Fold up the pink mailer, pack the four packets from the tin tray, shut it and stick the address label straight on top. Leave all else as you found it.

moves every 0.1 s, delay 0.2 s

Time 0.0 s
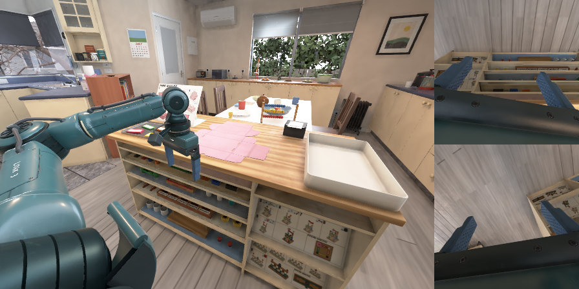C527 R617551251501600500424501564110e599498178 L470578359500600500424500565110e404540330 E540526

hold
E490505
E465519
E433537
E403553
E387561
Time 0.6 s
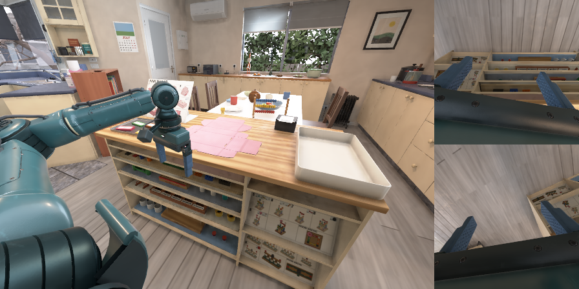C529 R615550260501600500419501558110e603498186 L459577356500600500419500558110e396539322 E535529

E389560
E408549
E441532
hold
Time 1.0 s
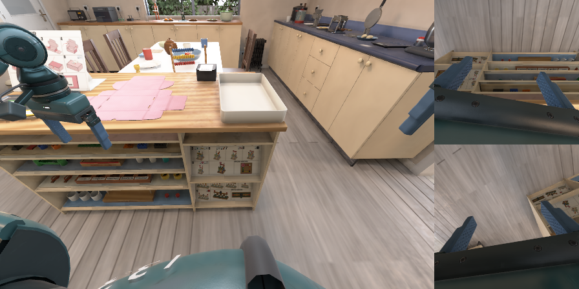C545 R585545317501600500401501510110e612493246 L403572323500600500401500510110e365534262 E506545

hold
hold
hold
hold
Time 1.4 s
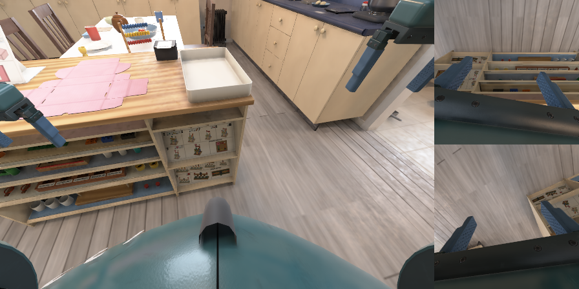C548 R576544326501600500400501500110e610492259 L394571314500600500400500500110e362533249 E500548

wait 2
R500496500e500496500 L500496500e500496500
R500489500e500489500 L500489500e500489500
R500482500e500482500 L500482500e500482500
R500477500e499479500 L500477500e500478500
R500475500e499478500 L500475500e500478501
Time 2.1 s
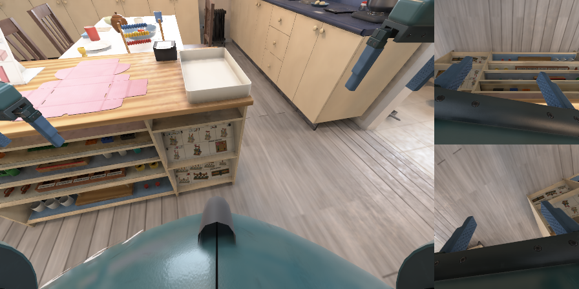C548 R576544326501600500400501500110e610491259 L394571314500600500400500500110e362532249 E500548

R500476500e499478500 L500476500e500479501
R500479500e500479500 L500479500e500479500
R500480500e500480500 L500480500e500479500
R500480500e500480500 L500480500e500480500
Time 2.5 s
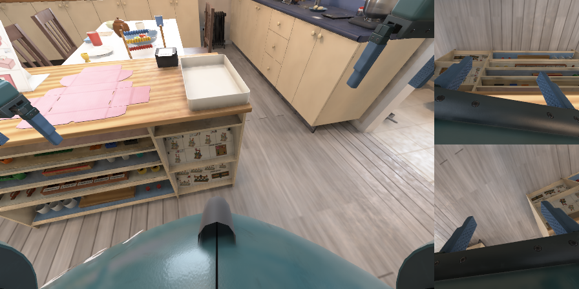C548 R576542326501600500400501500110e609491259 L394569314500600500400500500110e363533249 E500548

R500480500e500480500 L500480500e500480500
R500483500e501481500 L500483500e500481499
R500489500e502484501 L500489500e500484499
hold
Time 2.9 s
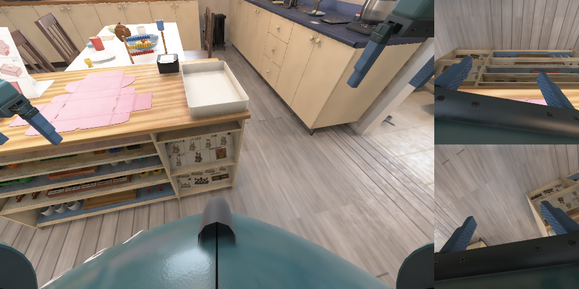C548 R576542326501600500400501500110e610490259 L394569314500600500400500500110e363532249 E500548

hold
hold
hold
hold
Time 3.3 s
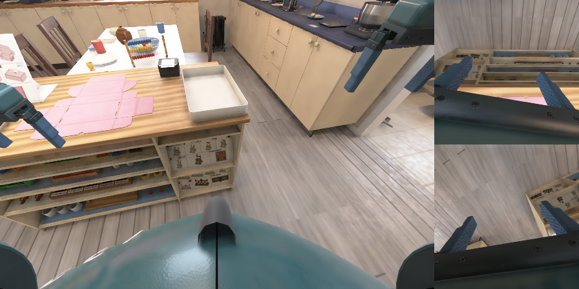C548 R576544326501600500400501500110e610492259 L394571314500600500400500500110e362534249 E500548

hold
B501502501
B502505501
B503508502
B504512503
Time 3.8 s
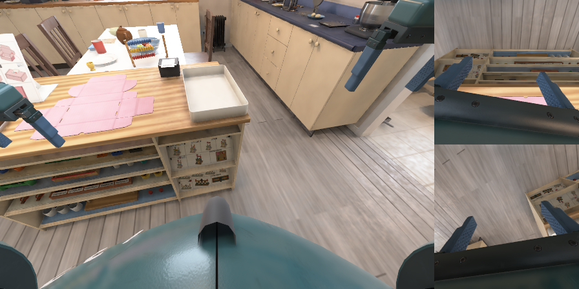C548 R576544326501600500400501500110e610492259 L394571314500600500400500500110e362533249 E500548

B506515504
B507517505
B508520506
B509523506
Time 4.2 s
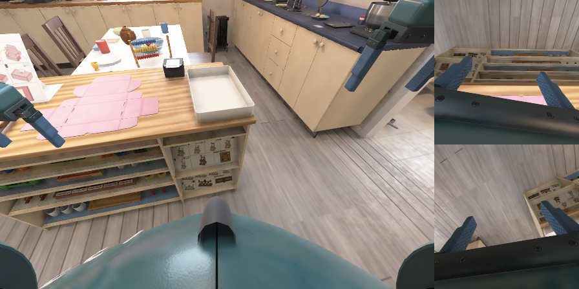C548 R576544326501600500400501500110e610492259 L394571314500600500400500500110e363533249 E500548

B509525507
B510527507
B511529508
B512531509
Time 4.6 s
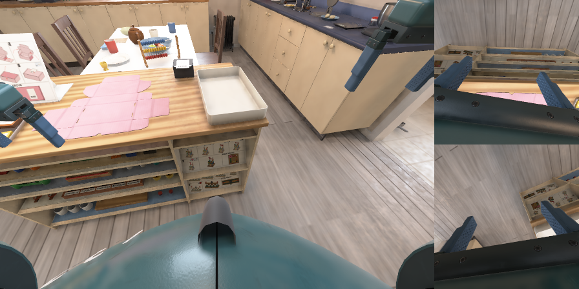C548 R576544326501600500400501500110e612492258 L394571314500600500400500500110e364533249 E500548

B513533509
B514535509
B514536510
B514537511
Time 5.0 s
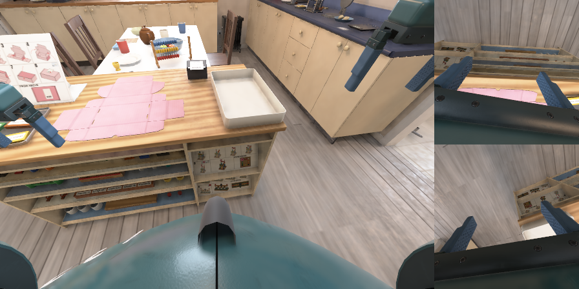C548 R576544326501600500400501500110e610492259 L394571314500600500400500500110e362533249 E500548

B514538510
B514538510
B515538511
B515538511
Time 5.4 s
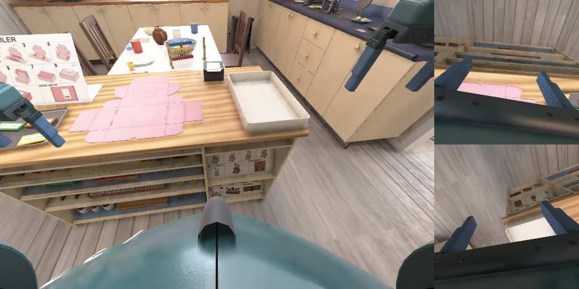C548 R576544326501600500400501500110e610492259 L394571314500600500400500500110e362533249 E500548

B515539511
B514539510
B514537510
B514536510
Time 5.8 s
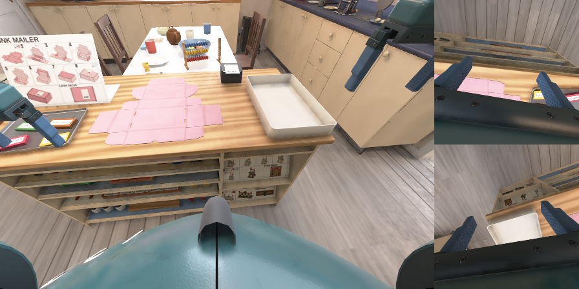C548 R576544326501600500400501500110e612492257 L394571314500600500400500500110e365533249 E500548

B513535510
B513534509
B512532509
B511529508
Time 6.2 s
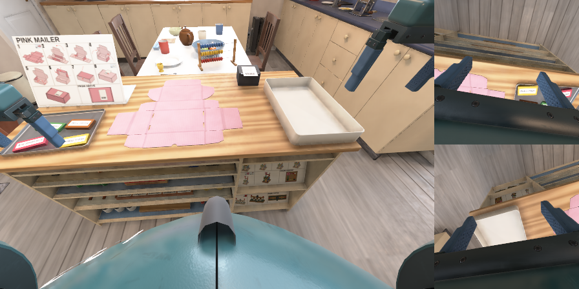C548 R576544326501600500400501500110e610492259 L394571314500600500400500500110e363533249 E500548

B511527508
B510526507
B509523506
B508520505
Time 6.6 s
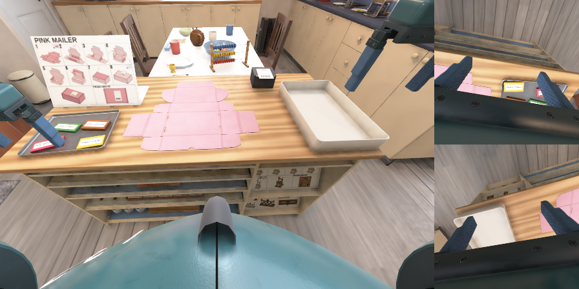C548 R576544326501600500400501500110e610492259 L394571314500600500400500500110e362533249 E500548

B507518505
B506515504
B504512504
B503509503
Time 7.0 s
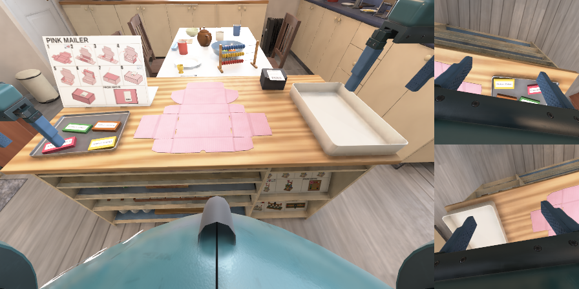C548 R576544326501600500400501500110e610492259 L394571314500600500400500500110e363533249 E500548

B502506502
hold
hold
hold
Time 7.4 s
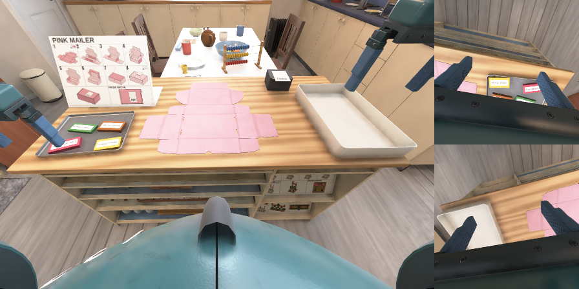C548 R576544326501600500400501500110e610492259 L394571314500600500400500500110e363533249 E500548

hold
hold
R507511506504512502497 L505514529512482500494
R515522512509524504494 L511528558523465499487e502499515
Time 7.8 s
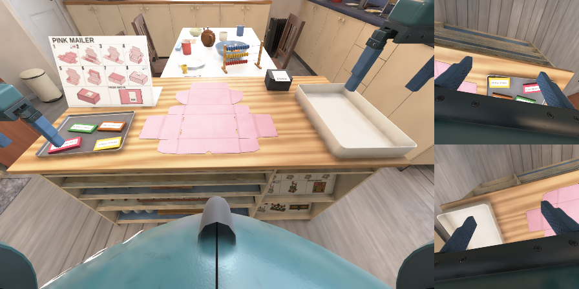C548 R576544326501600500400501500110e610492259 L394571314500600500400500500110e363533249 E500548

R518526515511528504500 L516530566527463495500
R516525515511528505497 L519528563529466490491
R514524513510527507500 L524523558530472485500
R513524512510526508496 L530520552529479481492
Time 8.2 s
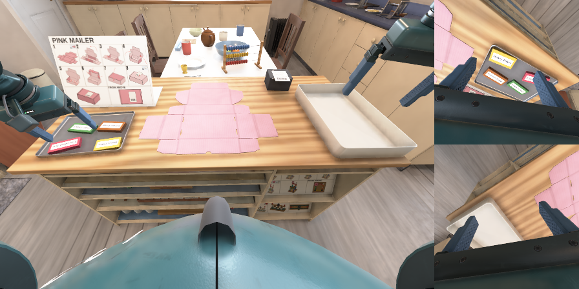C548 R583555332497599516408491538101e616497255 L400583340497593536414516451089e364532256 E500548

R512525512511525509500 L536517544526488478500
R511525512512525510492 L541514534523497478492
R511530515516529516500 L543511525521504481500
R510533519520531521492 L543509517519511485491
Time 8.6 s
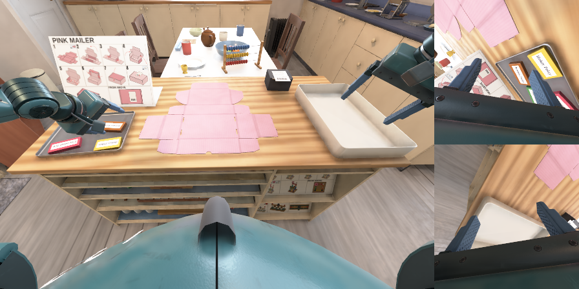C548 R589566337493594534432471567089e622506250 L414591360511571570437559450073e366535264 E500548

R503528521523524523500 L539506510519516492500
R495519521526514521492e512539483 L532504507520519501490
R487508521529501514500e506523488 L523500506523522511500
R482499519531489505491 L514498506525521518495
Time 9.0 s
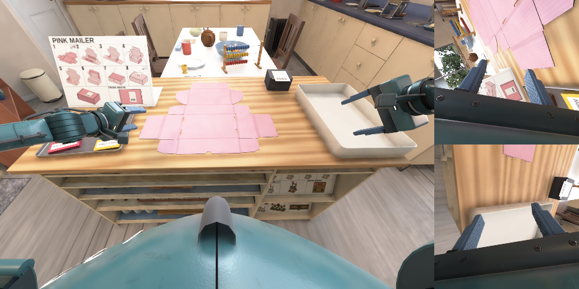C548 R590578346483572568474431567073e629524242 L430593367534546582436576484056e367543268 E500548

R476494516533479493500 L507497505523517520500
R473491513534473482495 L504496504519513520496e501508500
R474494510531475476500 L503496504517512519500
R478499507525479475496 L502496505517511519495
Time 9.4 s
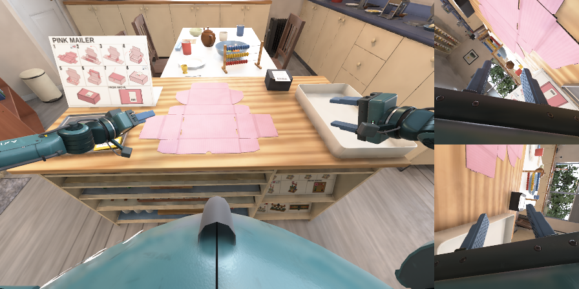C548 R580576354463535586455412517059e631536241 L435592369545530584418552526047e367550268 E500548

R483501505520484477500 L502498504515510519500
R486501504517486480500 L504499503513509518500
R486501504516487481495 L505499502513509518496
R482505505518485476500 L505501502515511520500
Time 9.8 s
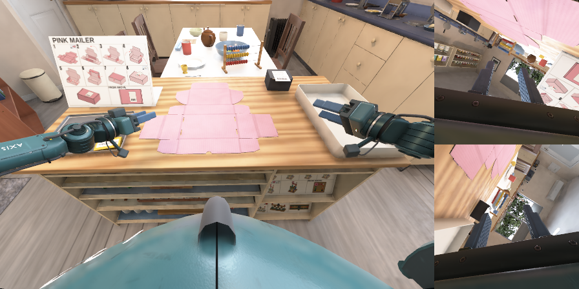C548 R573576356451523584431431479055e631544244 L436590371550526583414522545042e368552268 E500548

R479509506522482470496 L505501503516512523496
R477511506524481468500 L507504503516513526500
R477513506523481468495 L510506503516515528495
R476515507523481468500e493516521 L512509502515515528500
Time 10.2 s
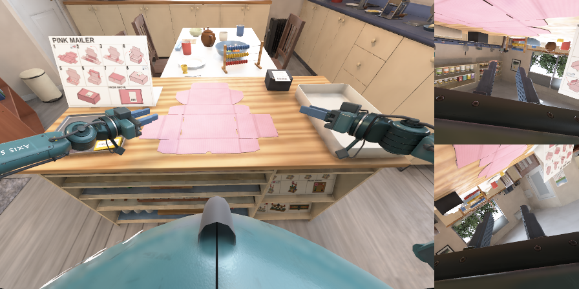C548 R565578358440520577421474445046e630550249 L438591372555525580422482560034e369555269 E500548

R476518508523481469496e491516524 L511509502515515528496
R476520508522480469500e491512525 L512510502514517528500e506503510
R475518508522480468496 L512514501513518529496
R474519507521480470500 L512516500512518529500
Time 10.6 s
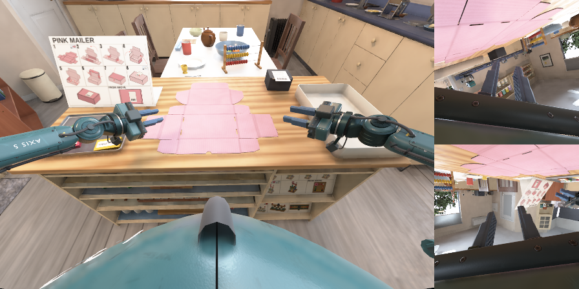C548 R552586362429529564448539424037e626558262 L444595373561535571461435565025e371555275 E500548

R474520507519480472496 L512514501512518529496
R474520508517480472500 L512514500510519529500
R473519508517480472495 L510514500509521529497
R474518506515480475500 L509515499508521529500
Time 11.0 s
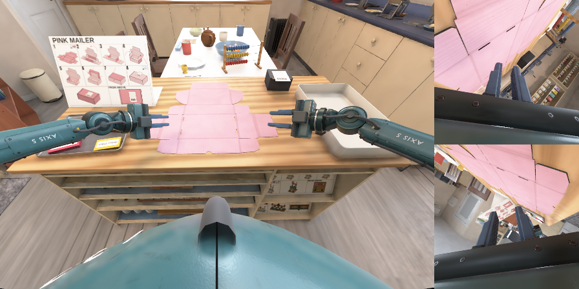C548 R540595366427545552497574433029e620560274 L450602373560551561513418555017e375554282 E500548

R474517505512481476496 L508514499508521529496
R474516504511481476500 L505511500508521529500
R472516504511480476493 L501509500506521529500
R464518503512476470500 L499508500505521529500
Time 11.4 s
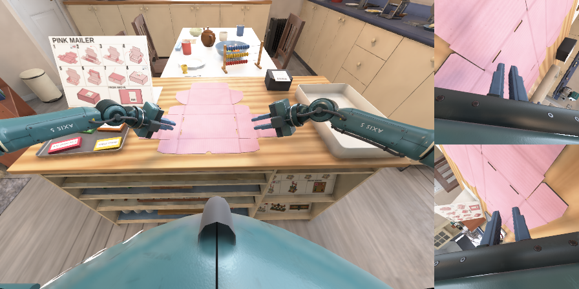C548 R528603368434562542545578456020e611560287 L453608373551570551564430533009e381552289 E500548

R457518502513472463495 L499506500505522528497e516486518
R457513500512473461500 L495503501503521528500e516484517
R462507499511477462494 L491498502502519528495e516483516
R468500498511481463500 L490496502502519528500
